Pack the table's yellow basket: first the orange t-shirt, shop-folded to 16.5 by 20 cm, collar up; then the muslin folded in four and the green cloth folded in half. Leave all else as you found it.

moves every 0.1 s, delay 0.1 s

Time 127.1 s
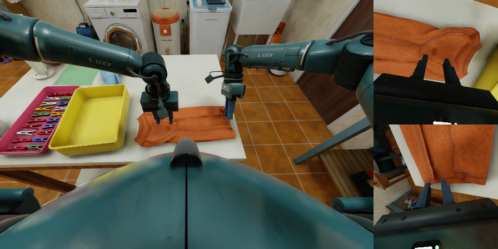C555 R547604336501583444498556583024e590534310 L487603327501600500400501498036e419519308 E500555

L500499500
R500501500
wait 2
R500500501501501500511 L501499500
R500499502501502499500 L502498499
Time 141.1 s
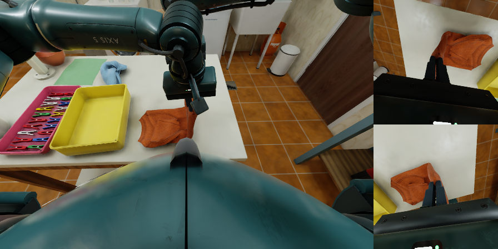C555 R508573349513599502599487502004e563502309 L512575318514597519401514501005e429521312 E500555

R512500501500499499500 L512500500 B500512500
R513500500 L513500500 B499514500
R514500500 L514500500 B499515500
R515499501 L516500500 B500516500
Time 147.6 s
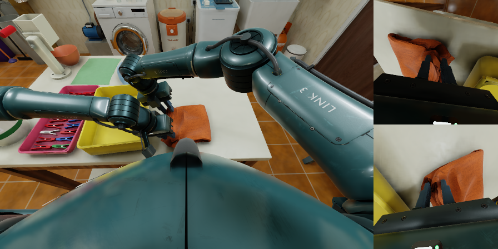C555 R488606345537592510593463498024e533533309 L491608314537590523407536507024e397545294 E500555

R494498500500500503500 L495498500500499503500
R496495500499500505500 L496495500499498505500
R497490500498499507500 L497490499498498507500
R498486501498499509500 L498486500498499508500
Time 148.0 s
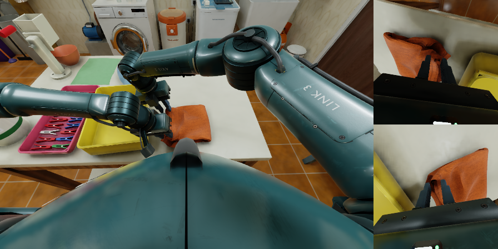C555 R486605345531595509595469499024e534532310 L489606314530592523405530505024e397543295 E500555

R498483501498499509500 L499484500498499508500
R501482502498497507500 L499483500497498507500e513482511
R503483503497495505500 L500484501497498506500
R508483506497493504500 L501485502497499505500
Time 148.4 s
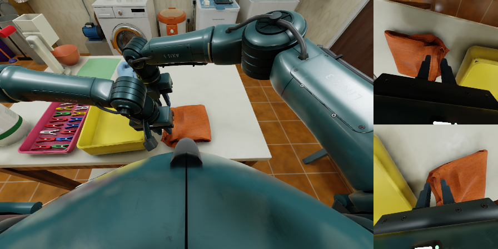C555 R485598345520598507598480503024e541528312 L488599314520596520402520502024e402537299 E500555

R514484509497491504500 L503486502497500504500
R521484513497491504500 L504486503497500504500
R527484517497491504500 L504485504497499504500
R532483520497491504500 L505485506497499504500
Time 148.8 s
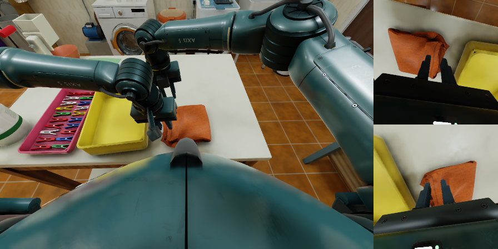C555 R490592348514599505598485514024e549525314 L489594315514598517401514501024e406532303 E500555

R536483522498491504500 L506486506497500504500
R537484523498492503500 L507487506498500503500
R537485522498492503500 L506488506498499503500
R533488520498493502500 L505490505498499503500
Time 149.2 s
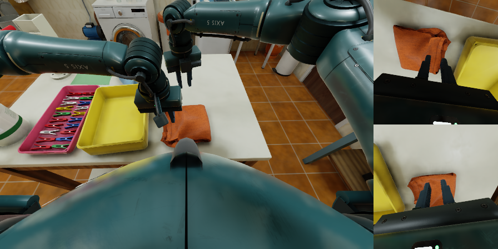C555 R506584358508600502595492529024e562522315 L492588317508599513400508499024e411528305 E500555

R528490517498495502500 L505491505498500502500
R520493512499497501500 L504494503499500502500
R513495508499498501500 L502496502
R507498504
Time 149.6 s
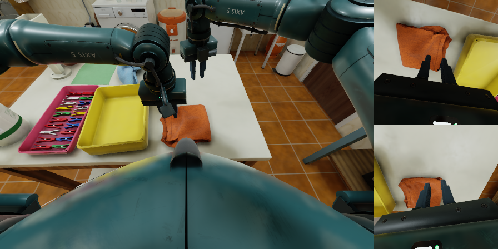C555 R517580364505600500593495535024e570522314 L494585319505599511400505499024e415526307 E500555

L500500501
hold
hold
R502500500500498500500 L502500501499500500520
R505499500500497500500 L504500502
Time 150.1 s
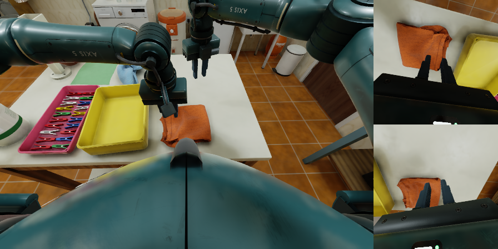C555 R518580365505600499593496536024e570522314 L494584319505599511400505499024e416526307 E500555

R509498500500495500500 L507501503499499501500
R512498499500493500500 L509502504
R516498499500490501500 L513503506499499502500
R520497499500488501500 L515504508499498502500
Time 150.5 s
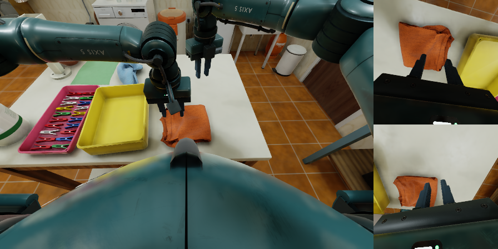C555 R521579365505600500590496542024e574521314 L496585321504599510400504498044e419526309 E500555

R524497499501486501500 L518505509499498503500
R526496498500485501500 L519506509499498503500
R526496497500484501500 L520506509498498503500
R525496496500483501500 L519507509498497503500
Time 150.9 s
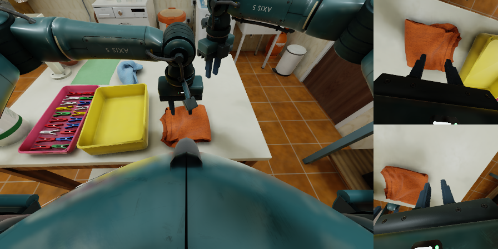C555 R531578364503600500581497559024e583521312 L504587324499600508400500495044e429526312 E500555

R525497496500483501500 L518508509498497503500
R524496495500483501500 L517509509499498503500
R523496495500483501500 L516509508499498503500
R522497495500483501500 L516509507499498503500
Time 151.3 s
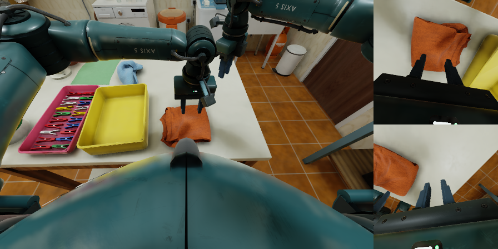C555 R541576362501600501564499577024e593521308 L511590328494600505401495491044e439528314 E500555

R521497494500482500500 L515510506498498502500
R521497493500481500500e517498491 L515510505498499502500
R520497493500481500500e516495490 L514511505
R519497492500480500500e516498490 L515512505500500501500
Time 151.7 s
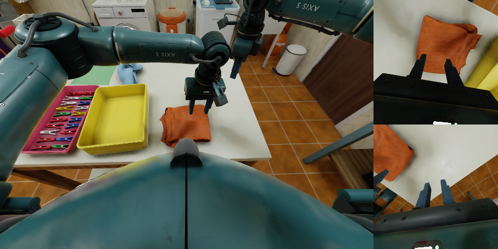C555 R550575360500600501541499591024e601521304 L518594330490600502401491489044e449531315 E500555

R518497492500480500500 L514514505499500501500
R518497492500480500500 L513514505499500502500
R517497491500480500500 L510516504499500502500
R516497492500481500500 L508516503
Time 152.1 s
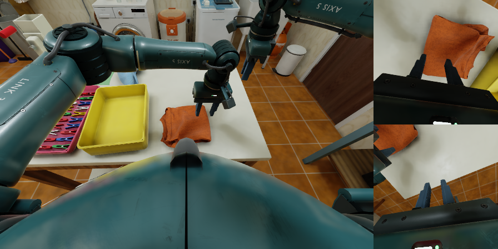C555 R558574356500600501513499599024e608521300 L523600332488599500401488489044e457534314 E500555

R514497492500482499500 L504516502499500501500
R512498493500484499500 L502516501
R509498494500487500500 L501516500
R507498495500490500500 L500515500
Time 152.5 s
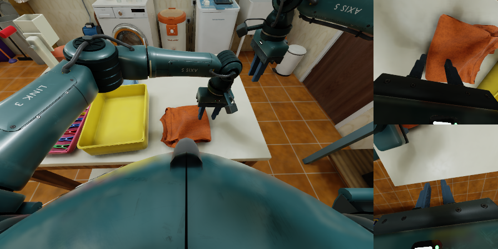C555 R564573353501600501487499599024e613521296 L526607333486599499402486489044e462538314 E500555

R506499496500492500500 L499513500
R505499497500493500500 L499510501
L500507500
R502500499499497500500 L500505500
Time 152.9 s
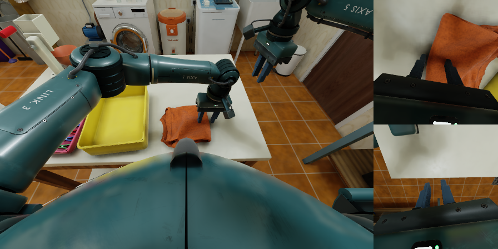C555 R566573351500600501474499597024e615521294 L526612333486599499402486489044e462541313 E500555

hold
hold
hold
L500500500
L500502500
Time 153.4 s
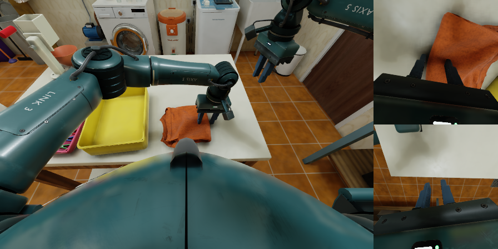C555 R567573351500600500472500596024e615521294 L526614333486599499402486489044e462542313 E500555

L499503500
L499504500
L499503500
L500503500
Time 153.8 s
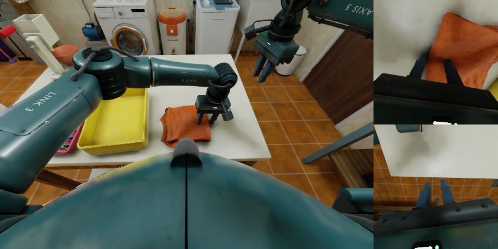C555 R567573351500600500472500596024e615521294 L525615333486599499402486489044e462542313 E500555

L500503500
L500503500
hold
L500502500
R500500500
L499503500
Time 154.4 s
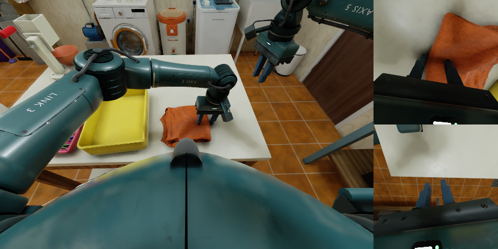C555 R567573351500600500472500596024e615521294 L525616333487599499401487489044e462543313 E500555

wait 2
L498503499500500501460
L496503499500500501460
L493503499500500501460
L492502499500500500490
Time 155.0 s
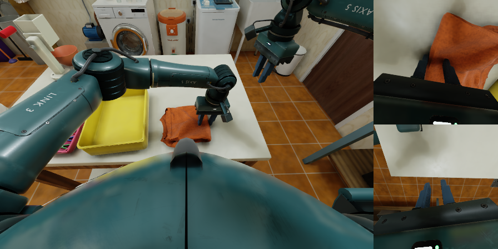C555 R567573351500600500472500596024e615521294 L525616333486599499402486489030e462543313 E500555

L494502499500500500490
L498503500500500500491
L500502500499500500491
L501503500499500499495
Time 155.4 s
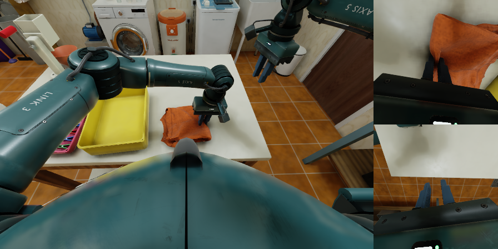C555 R567572351500600500472500596024e615521294 L523616333486599500402486489010e460543314 E500555

L500503500500500499495
L500503500500500499495
L500503500
hold
L500503500500500500500
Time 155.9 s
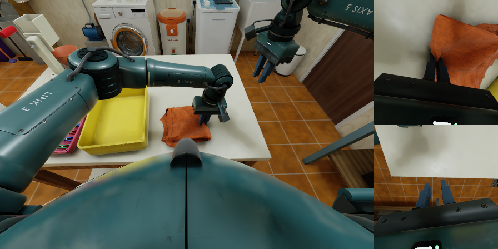C555 R567572351500600500472500596024e615522294 L523616333486599499402486489006e459543314 E500555

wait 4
L500498500
L500495500
L500490500500500499500
L499484500
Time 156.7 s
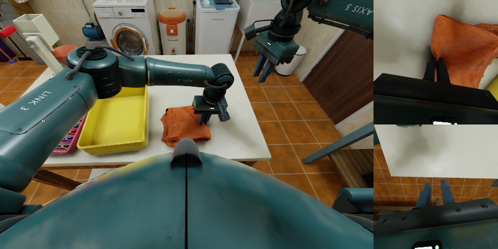C555 R567573351500600500472500596024e615521294 L523614333486599499402486489006e459542314 E500555

L498480500500500499500
L498479500500500499500
L498478500500500498500
L496478500
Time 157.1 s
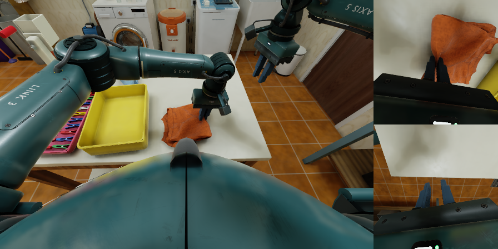C555 R567572351500600500472500596024e615521294 L522606333488599500401488490006e457538314 E500555

L494477500500500499500
L492476499500500498500
L490475499
L489476498500500499500
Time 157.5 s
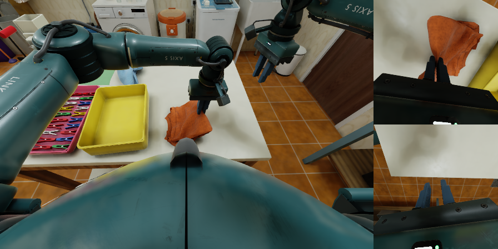C555 R567573351500600500472500596024e615521294 L519596333490600500401490489006e452533315 E500555

L491481498500500499500
L494487499
L497493500
L499498500
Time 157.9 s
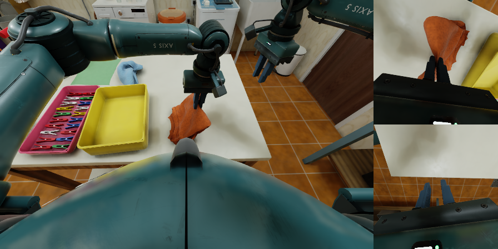C555 R567572351500600500472500596024e615521294 L516590332491600500401491489006e447529315 E500555

hold
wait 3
L500501500
hold
hold
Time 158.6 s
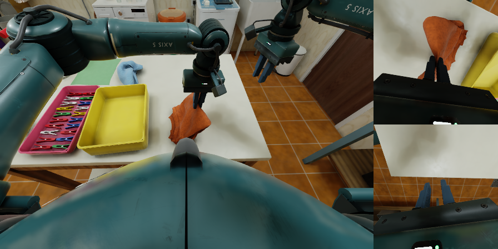C555 R567573351500600500472500596024e615521294 L516589332491600500401491489006e447528315 E500555

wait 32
L499499500
L498497500
L498495500500500499500
L497494499
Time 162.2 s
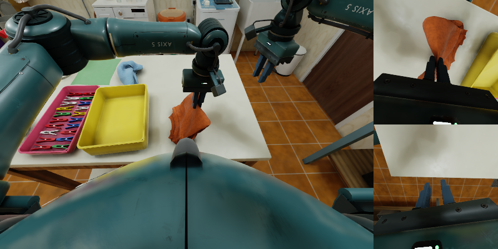C555 R567573351500600500472500596024e615521294 L515589332491600500401491489006e446528315 E500555

L496493499
L495491500
L493488500500500499500
L492486500
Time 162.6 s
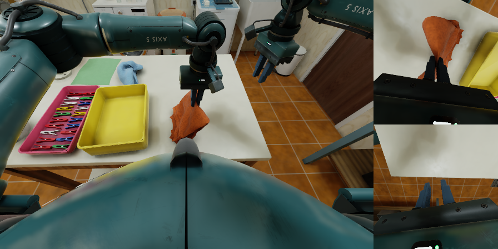C555 R567573351500600500472500596024e615521294 L513585332492600500401492489006e444527315 E500555

L491485499500500499500
L490483499
L488481500500500499500
L487479501500499498500
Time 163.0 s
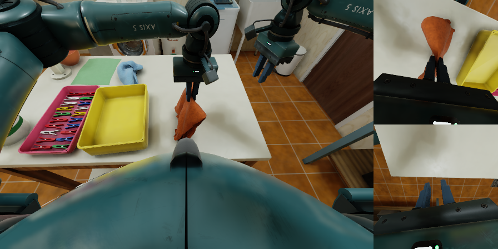C555 R567573351500600500472500596024e615521294 L509579332494600500401494489006e440524314 E500555

L487477501499498498500
L487476501500496498500
L486475501500494498500
L485474502500493498500
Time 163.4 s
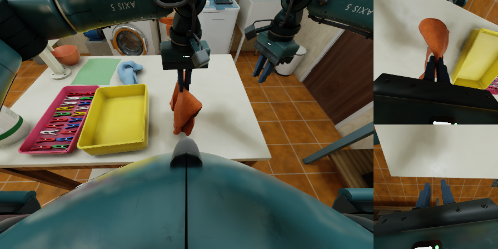C555 R567573351500600500472500596024e615521294 L504569332497600500401497485006e433520312 E500555

L485474503500493498500
L485476503500493498500
L484479504500492499500
L483482505500491499500
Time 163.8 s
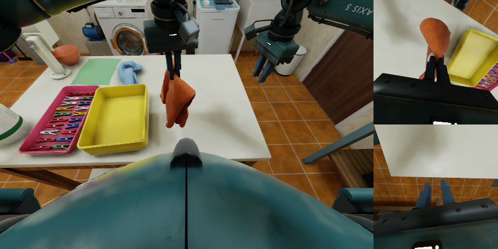C555 R567573351500600500472500596024e615521294 L497559334500600500403500475006e427516310 E500555

L481485506500488499500
L480487508500485500500
L479488509500483500500
L478488511500483500500
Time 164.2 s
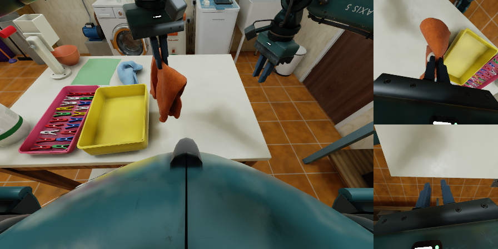C555 R567573351500600500472500596024e615521294 L489553337500600500409500458006e421513307 E500555

L477489512500483500500
L476491513500483501500
L475493513500483501500
L475494513500483500500
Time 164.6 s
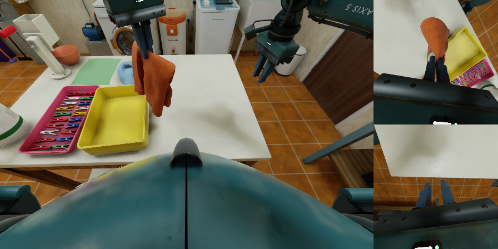C555 R567573351500600500472500596024e615521294 L479548342500600500423500437006e416512305 E500555

L475496513500482500500
L475498513500482500500e489497493
L474499513500481500500
L474499513500481500500
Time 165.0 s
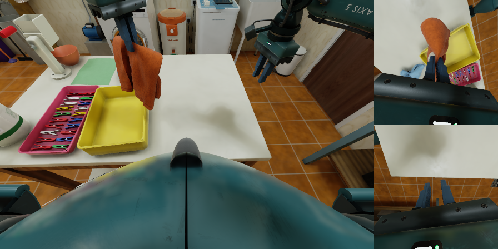C555 R567573351500600500472500596024e615521294 L469547347500600500441500419006e412511302 E500555

L474500513500481500500
L473500512500481501500
L472500512500480501500
L473500513500480500500
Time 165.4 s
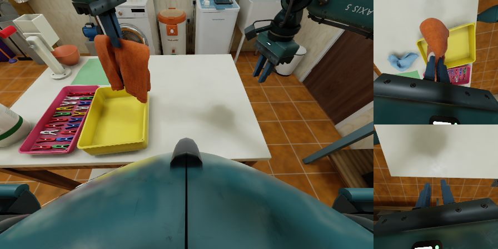C555 R567573351500600500472500596024e615521294 L459547352500600500463500407006e408511300 E500555

L474500512500482500500
L476500511500484500500
L478500510500485500500
L481500509500487500500
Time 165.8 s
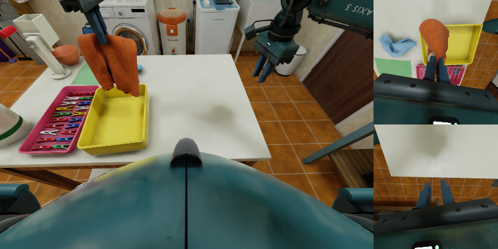C555 R567573351500600500472500596024e615521294 L447547358500600500491500400006e405512298 E500555

L483500508500489500500
L485500507500490500500
L488500505500492500500
L491500504500494501500
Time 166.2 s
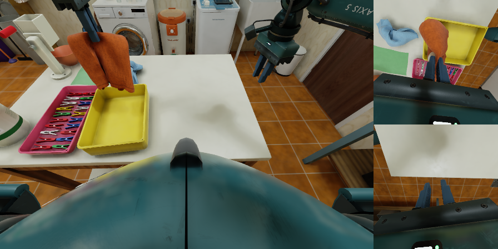C555 R567573351500600500472500596024e615521294 L440547361501600500507500400006e404512297 E500555

L493500503500496501500
L496499502500497500500
L498499501
hold
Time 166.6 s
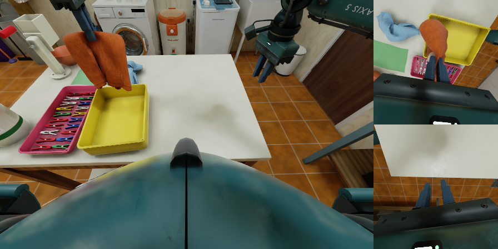C555 R567573351500600500472500596024e615521294 L437547362500600500512500401006e404512297 E500555

L500500500
hold
hold
hold
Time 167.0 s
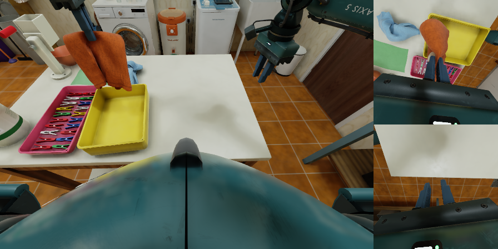C555 R567573351500600500472500596024e615521294 L437547362500600500512500401006e404512297 E500555

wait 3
L500501500
L500503500
L500505499
L500508498
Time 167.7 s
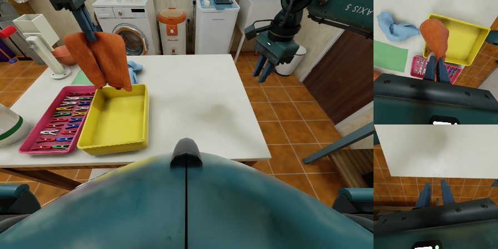C555 R567573351500600500472500596024e615521294 L437548362500600500512500401006e403513297 E500555

L500510498
L500513498
L501515498
L501518497
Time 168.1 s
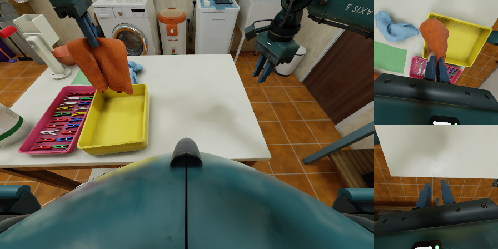C555 R567573351500600500472500596024e615521294 L437552361500600500512500401006e402515297 E500555

L500520496
L500524496501499500500
L500527497e492508495
L500530497501500500500
